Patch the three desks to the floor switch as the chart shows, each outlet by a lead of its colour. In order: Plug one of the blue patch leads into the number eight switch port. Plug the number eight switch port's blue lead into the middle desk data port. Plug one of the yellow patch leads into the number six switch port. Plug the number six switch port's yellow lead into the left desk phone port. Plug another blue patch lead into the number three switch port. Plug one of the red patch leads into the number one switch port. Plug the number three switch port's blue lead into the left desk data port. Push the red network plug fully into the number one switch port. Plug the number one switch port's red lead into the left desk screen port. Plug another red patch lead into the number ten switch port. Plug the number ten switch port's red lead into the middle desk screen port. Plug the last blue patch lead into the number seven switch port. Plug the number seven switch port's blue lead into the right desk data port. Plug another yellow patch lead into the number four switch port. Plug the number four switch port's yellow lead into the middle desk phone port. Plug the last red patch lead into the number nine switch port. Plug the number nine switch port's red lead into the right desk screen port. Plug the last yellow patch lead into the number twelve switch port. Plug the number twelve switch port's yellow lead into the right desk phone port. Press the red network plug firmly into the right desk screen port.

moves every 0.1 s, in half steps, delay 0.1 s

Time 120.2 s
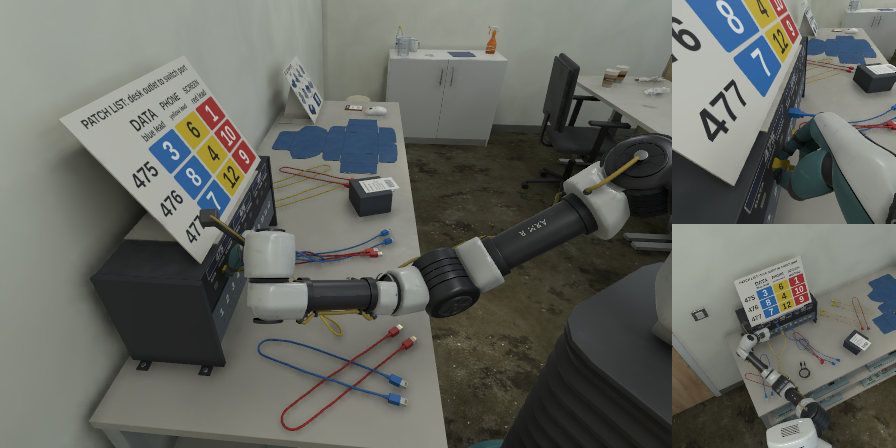C535 R447625387438578510515499599000t512538623i516560625m506545563r490543556l478542551e547616369

hold
Rt504521491i504477490
R498498499t501507498i501492498
R500496500t500499500i499501500
R498494501501500502500t498497500i496503500
R506494498t500495500i499505500
R517488495t502491500i498506499m500498503r500498504l500498504
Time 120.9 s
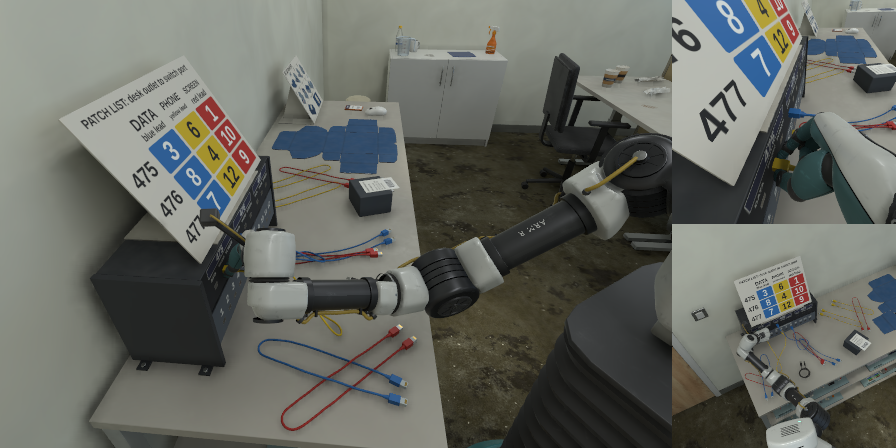C535 R447625387438578510515500599003t511536623i517563626m506545563r490543556l478542551e548616369

R529480494t503492501i499503500m500498507l500499503
R546470493i499501500m500499509r500498507l501498506
R558462492r500500504l500500503
R565462486499490498500m500501504r500500504l500500503
R561470480499478496500t501500500l500500502
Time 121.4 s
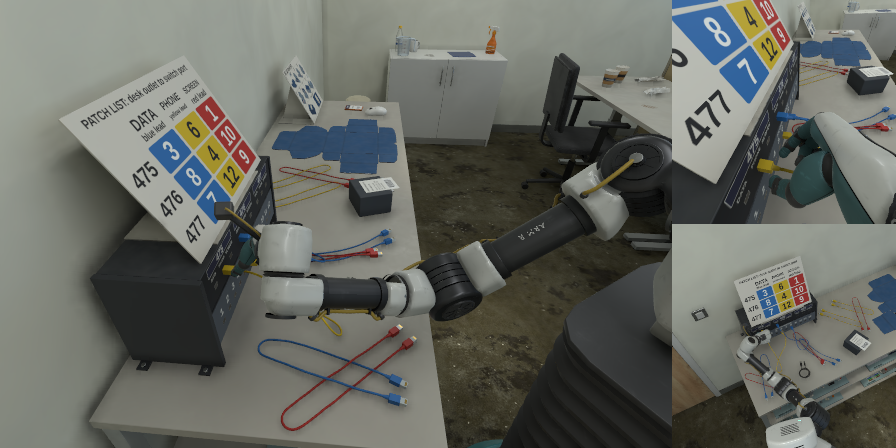C535 R455620386438578510515499599013t514527624i515568626m507543571r490541562l478540556e551620370

R546482478500468494500m500500502r500500502
R529494477500464494500
R519500478500462494500r500499501l501500501
R514504477500462494500r500499501
R512506476498462494500l500499501
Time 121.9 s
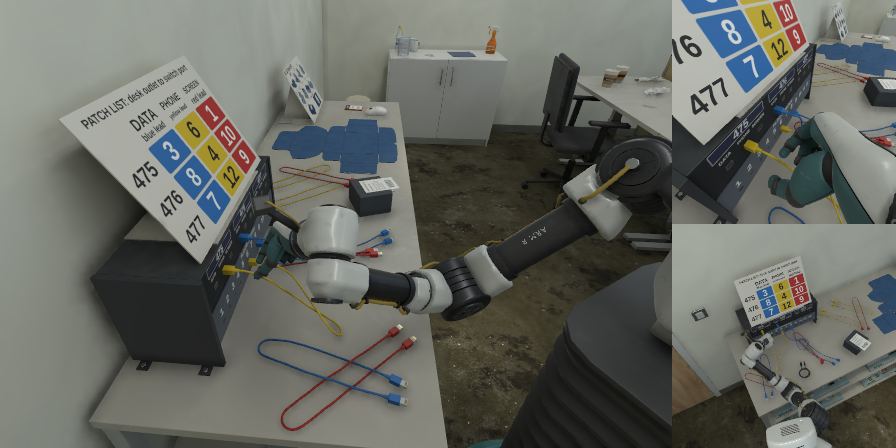C535 R466617380441581493488500599013t515527624i515567626m507543574r490541565l478540559e558627377

R512508476498462492500l500499501
R512508476500462494500
R509508474500462494500
R509510474500462494500
R507508475500462494500
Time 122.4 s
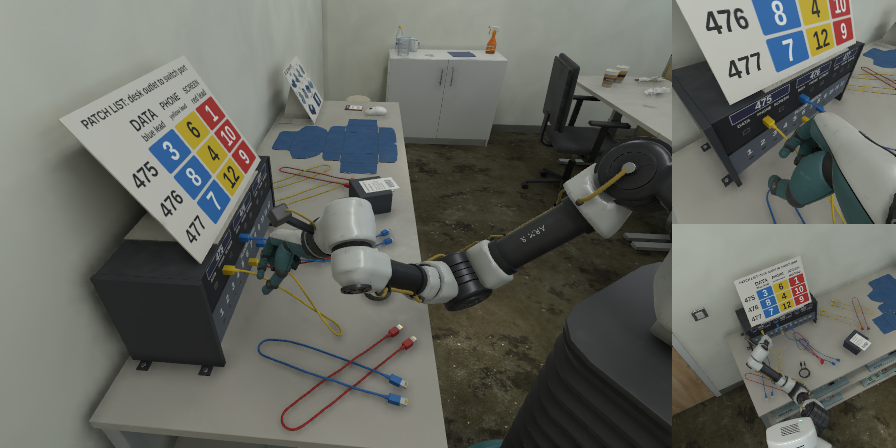C535 R468620373452584475456501590013t515527624i515567626m507543574r490540566l479539560e562630385

R509510474500462494500
R509510474499462496500
R511512474499462496500
R509510474500462494500
R511510474500462494500
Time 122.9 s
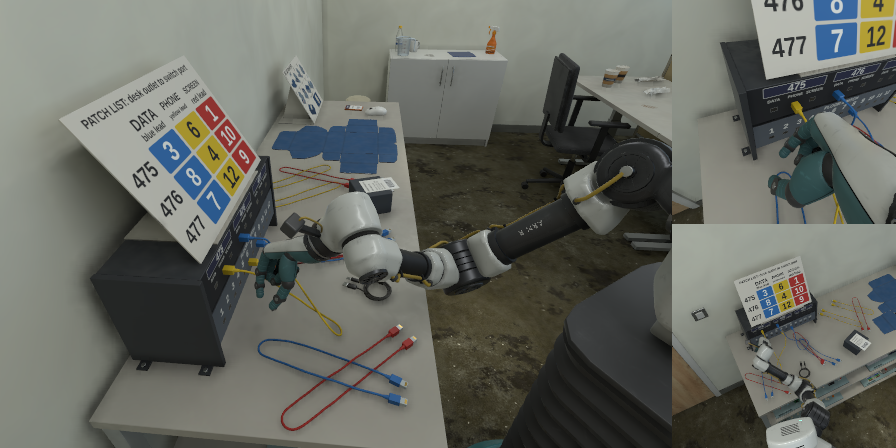C535 R470624366467586461429504570013t515527624i515567626m507543574r490540566l479539560e564629395

R511510474499462496500
R512512476499462496500
R514510475499462496500
R516510477498462494500
R516510477498462494500
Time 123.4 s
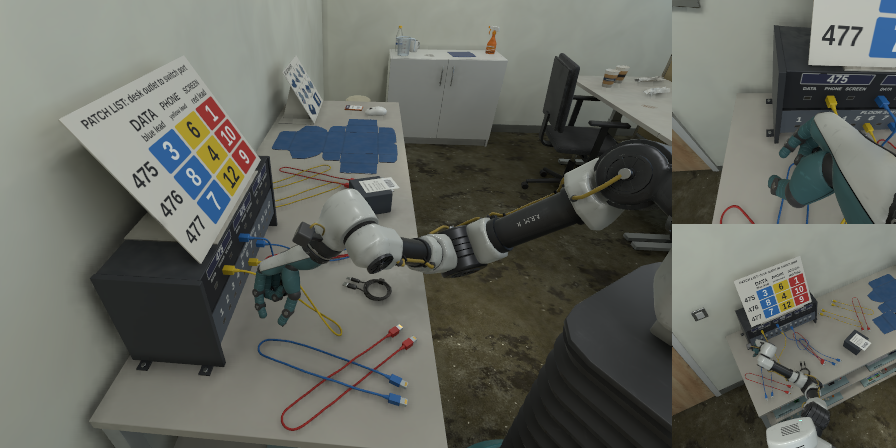C535 R474628360486587453410508542013t515527624i515567626m507543574r490540566l479539560e565627404

R517512479499462496500
R519512478499462496500
R519512480497462497500
R521512479497462497500
R522512483497462497500
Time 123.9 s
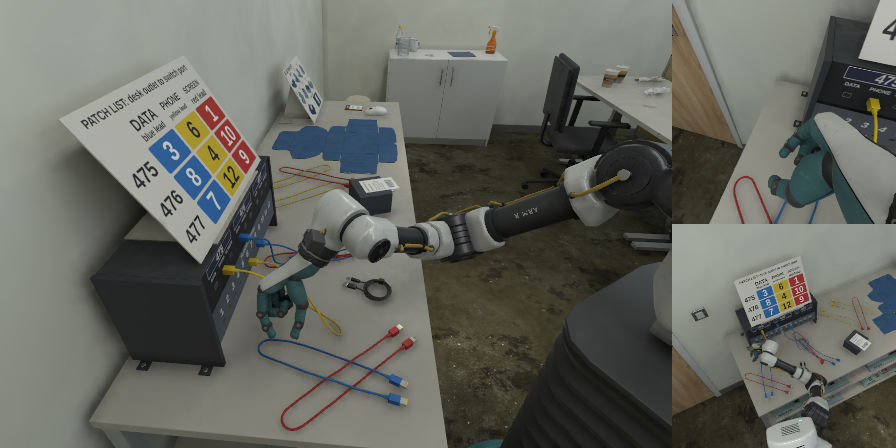C535 R478632354506587450401512510013t515527624i515567626m507543574r490540566l479539560e565623410

R524512483497462497500
R527512484495462497500
R527514486495462497500
R530514487495462497500
R530512489496462499500
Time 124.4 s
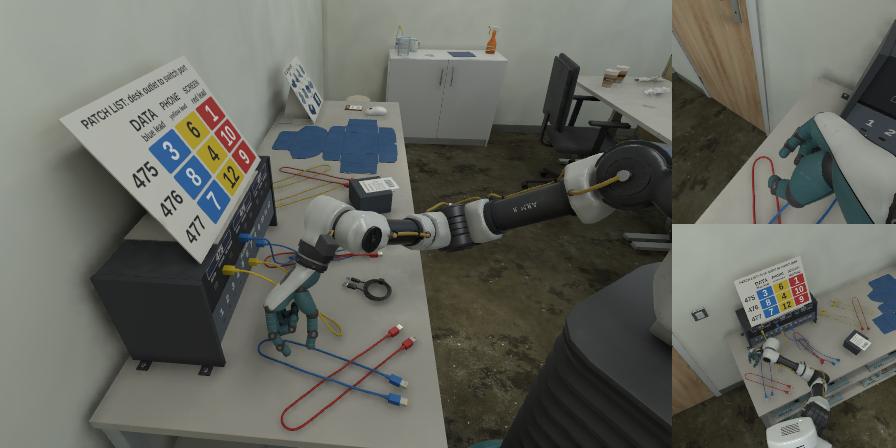C535 R485636350525585453404515475013t515527624i515567626m507543574r490540566l479539560e565620414

R532512489494462500500
R533514491493462498500
R535516492493462498500
R536514494494462500500
R536514496492462500500
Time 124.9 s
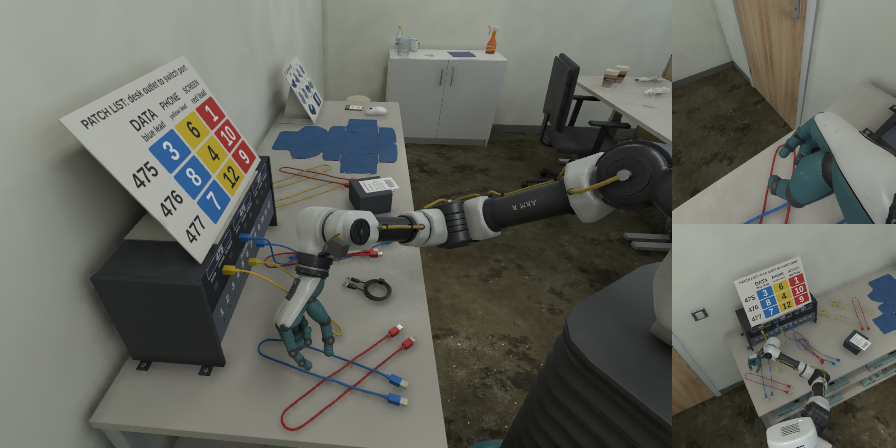C535 R493640348541582460418514444013t515527624i515567626m507543574r490540566l479539560e564618415

R536514496491464498500
R539516497491464498500
R539518499492462500500
R540520501490462501500
R540522503489462499500
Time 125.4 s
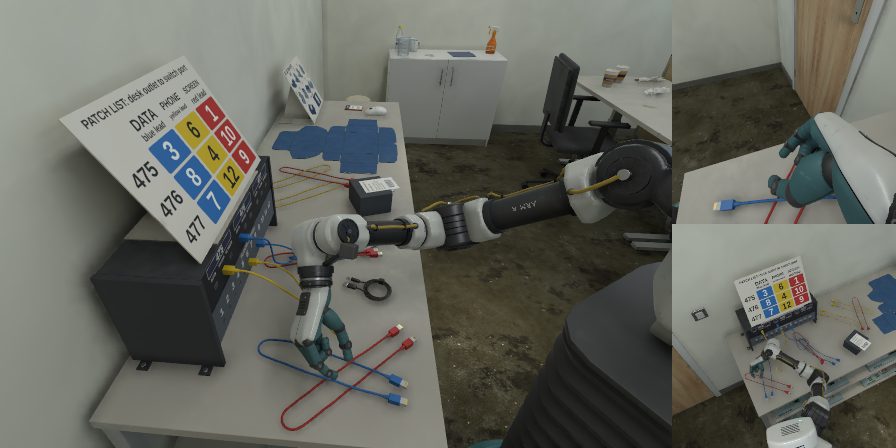C535 R503645348553579470441509420013t515527624i515567626m507543574r490540566l479539560e564619414

R540526503489464499500
R538530503490464501500
R532536503492472500500
R523540502494480500500
R513536501
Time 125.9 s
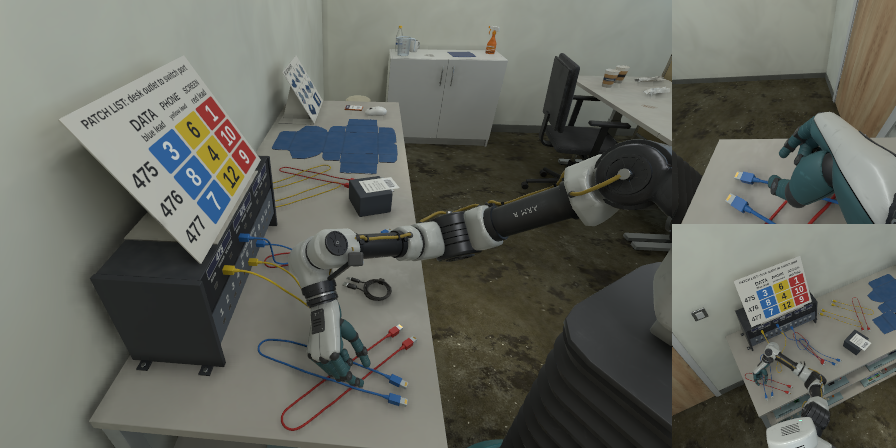C535 R513653349561577480469501405013t515527624i515567626m507543574r490540566l479539560e564623409

R504528499500498500500
R500514500
hold
hold
hold
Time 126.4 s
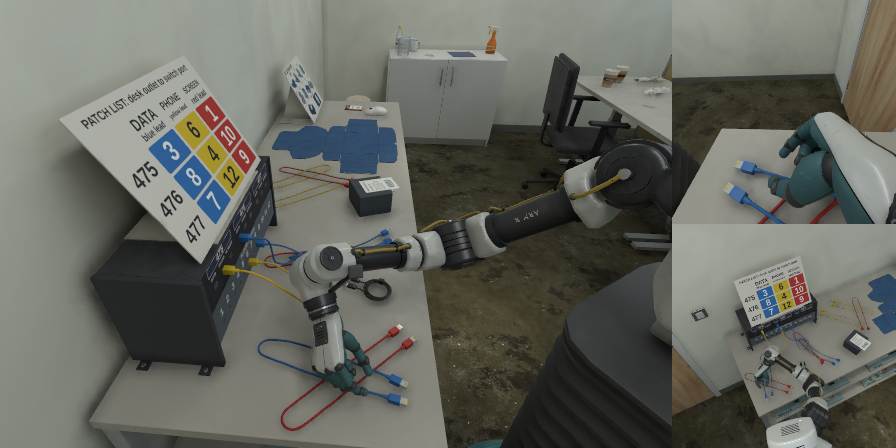C535 R514660350562576482472500404013t515527624i515567626m507543574r490540566l479539560e565625406

R531506491
R556518484
R566526483
R554526484i500498500
R533524491498500501500t501505499i501493499m500500499l500500499
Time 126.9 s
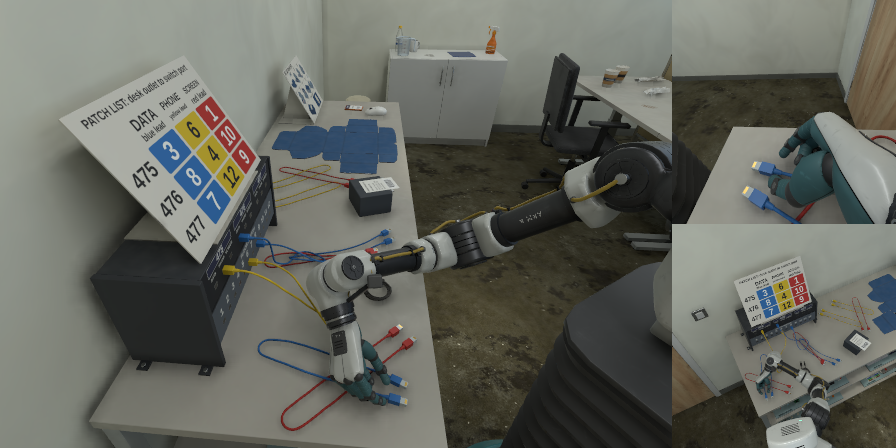C535 R524664347562576482472500404013t515527624i515567626m507543574r490540566l479539560e571627410

R513518496t500504500i500494500m499500500l501500500
R502512499t500504500i500495500
Ri500496500m500500501
R500502500t499503500i501495500
Rt499504500i501495500
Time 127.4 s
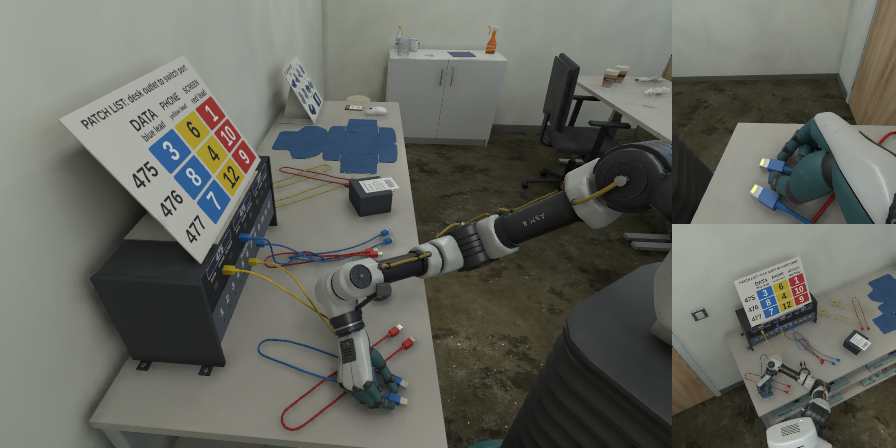C535 R526667346562576481472499404006t517531624i516560626m506543574r490540566l479539560e574629411

Rt498504500i500495500
Rt498504499i500496498
Rt499510497i501490496m500500497r500500498l500500498
R502500499t500518493i503483492r500500497l500500497
R501492498t500524491i504478490m500500497
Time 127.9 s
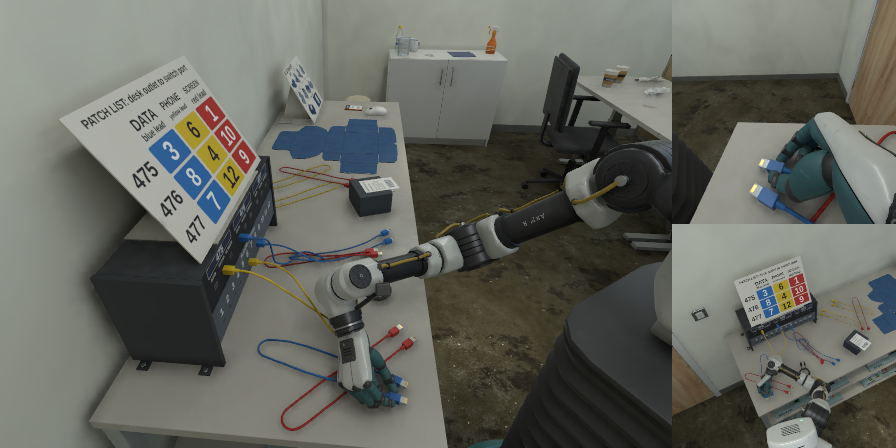C535 R526667346562576481472499404003t517532624i516557625m506543573r490540565l479539559e574629410

R501478498m500500497r500500497l501500497
R502458499t500516495i503484494m500500497r500500497
R496448495500508500500t501510497i501490497m500500497l501501498
R483446486502522499500m500500497r500500497l500500498
R474452481502534499500t502510497m500500497l500500498
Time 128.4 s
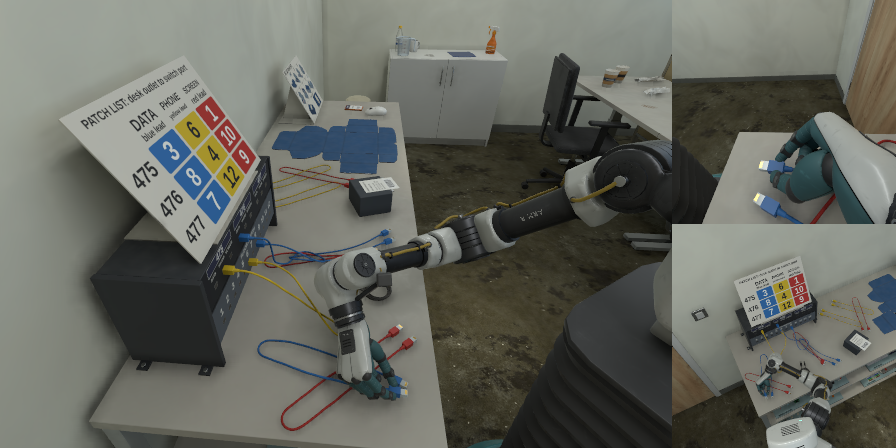C535 R525660346561576479469499405002t515533624i517557626m506543568r490540561l479539555e573627414

R469464478502538501500i501489496m500500497r500501497l500500498
R469474480502540499500
R470478482502540499500t502510497m500501497l500501499
R468480484502540499500
R469482488502540501500r499501499l500501499
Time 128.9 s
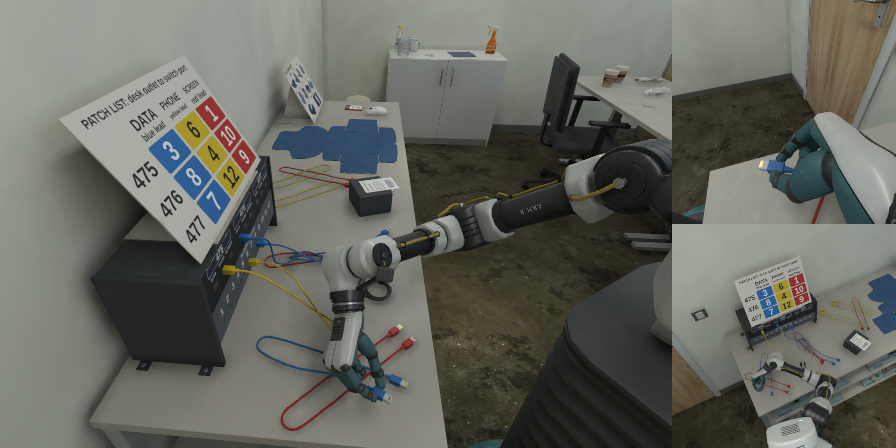C535 R516652340551577462439501421003t516533624i517557626m507544564r491541557l479540552e574623420

R470482490501540502500
R471482492501540502500
R472484496500540500500r500502499l500501499
R472484498500540500500
R473484501500540500500
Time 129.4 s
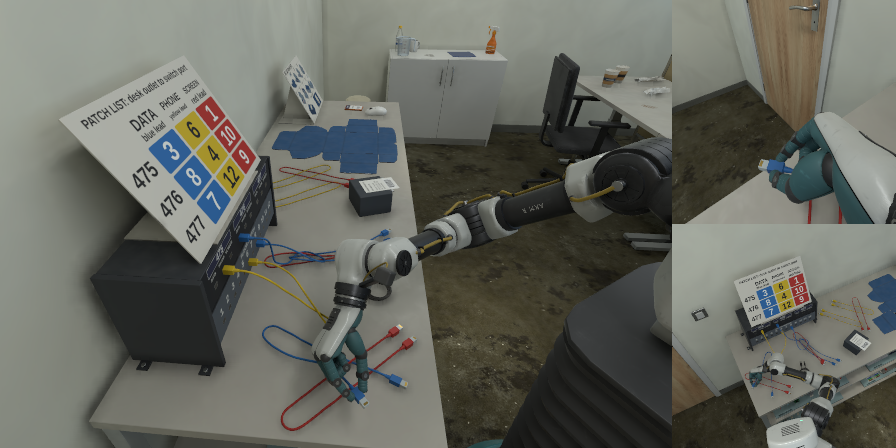C535 R508648338535577447415502447003t516533624i517557626m507545563r490542556l478541551e577623422

R474484505500540500500
R478484509500540500500t502512497i501488496
R479484512501540502500t502511497i501489496
R479482514501540502500t502512497i502488496
R480484518500538500500m500501500
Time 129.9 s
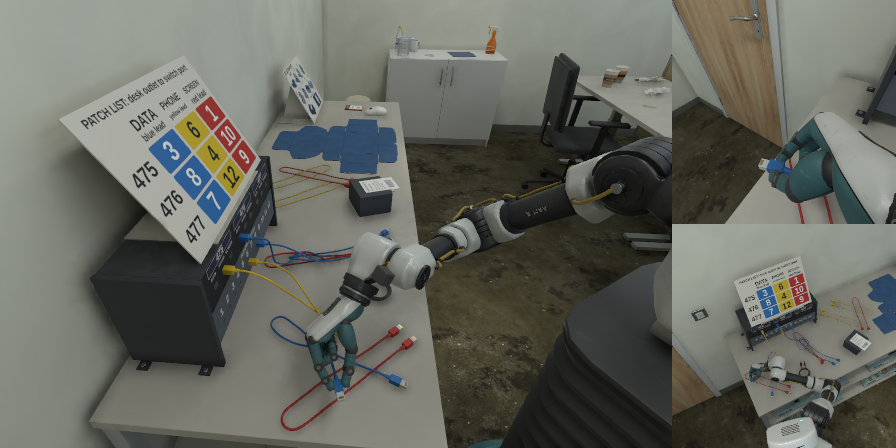C535 R500645341513577438402501480003t517533624i516557626m507544563r490543556l478542551e582626422

R481484520500538500500t501510497i502489496
R484484523500540500500
R486484525501540502500t501511496i502488495
R487484529501540502500t501512496
R488484531500540500500t501515495i502486495
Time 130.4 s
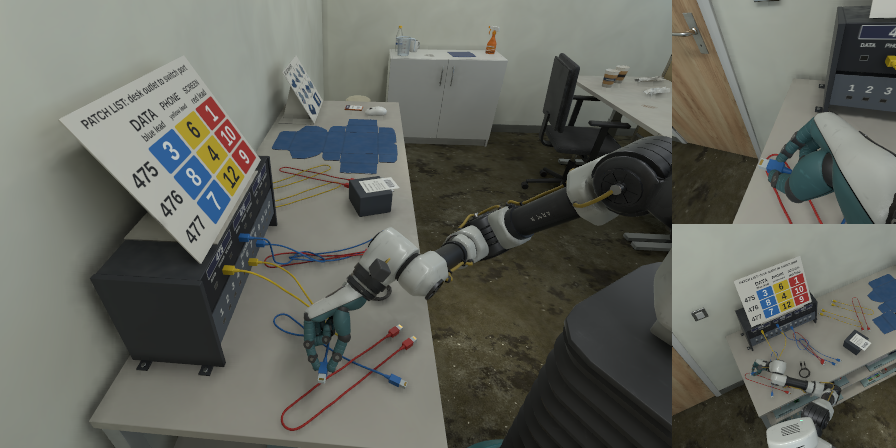C535 R495641347491577437401501515003t517533624i517557625m507545563r490543556l478542551e585629420

R490484532500540500500t501517495i502484494
R490486532501540502500t502519493i503482492
R491486534501540502500t502521492i504479491
R494486535500540500500t502523491i504477489
R495488539500538500500
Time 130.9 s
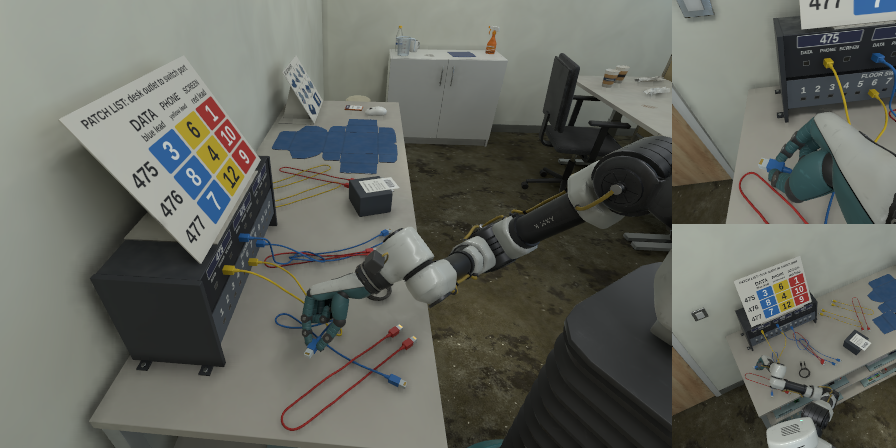C535 R491638356469577444413500549002t518534624i516557625m507545563r490543556l478542551e588633415

R495490539501538502500
R493490540501540502500t501519493i504481492
R493490540500540500500t500517494i503483493m500500499
R493492540500540500500t501519493i501480491
R493498542502540499500t503512496i496486494
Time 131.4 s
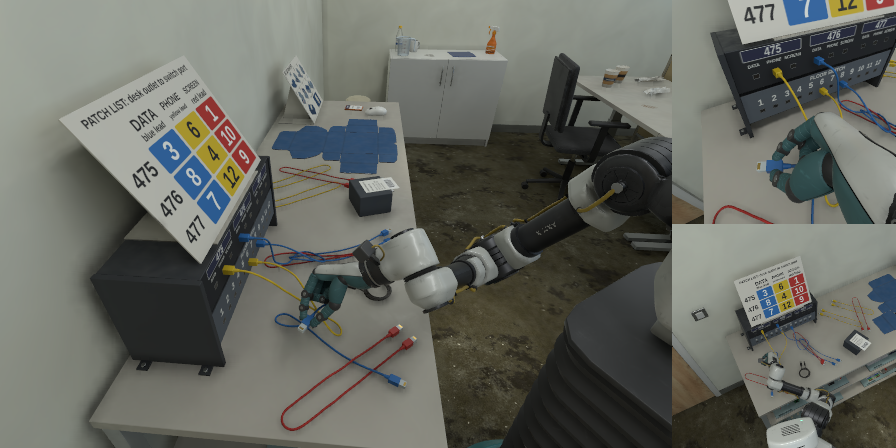C535 R489636368452576457434501575002t515534624i520557626m507545563r490543556l478542551e588637409

R491500540502540499500t504515495i501485494
R491502540500540500500t503513496i502488496
R490502538501540502500t501510497i502490497
R488504537500540500500t500510497
R487506535500538500500t499510497
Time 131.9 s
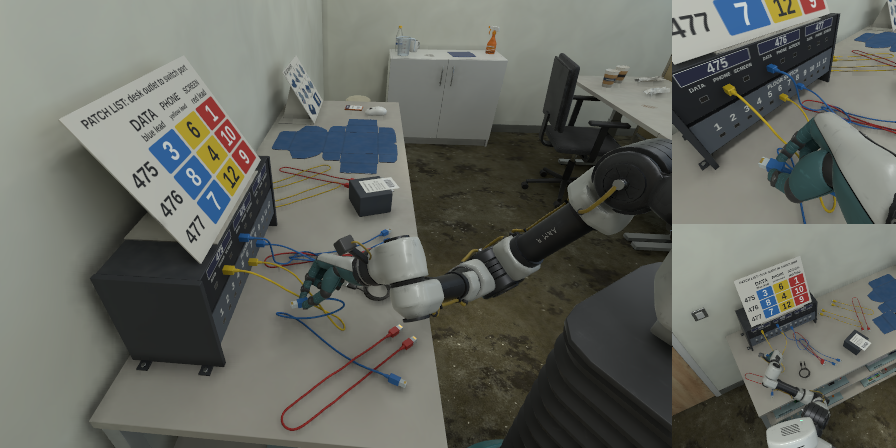C535 R486637379440576477465500594003t519533624i516557626m507545562r490543556l478542551e585639401

R485508535500538500500i501489496
R483510534502540499500
R474516533502540499500
R463526531502538501500
R445536526502528501500
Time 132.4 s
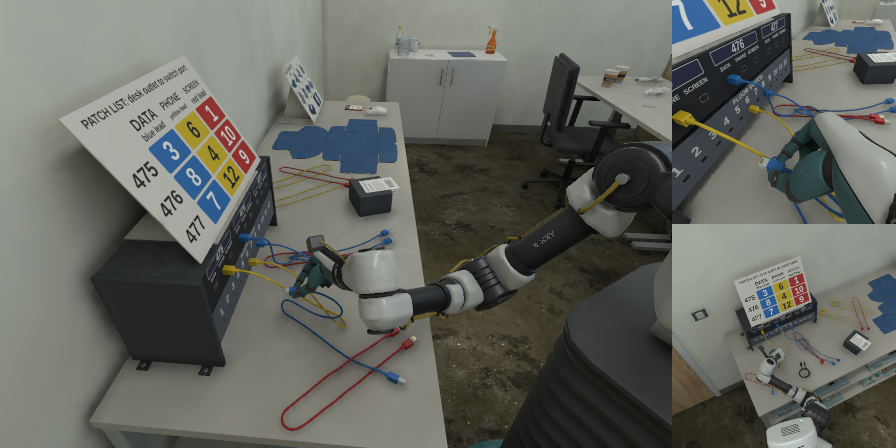C535 R480641389436577499499500600003t518533624i516557626m507545562r490543556l478542551e579639393

R423542516
R415538508t499511497i502488496
R422522504t499514495i503485494
R440506503t499517494i503482493
R459496502t500519494i504480492
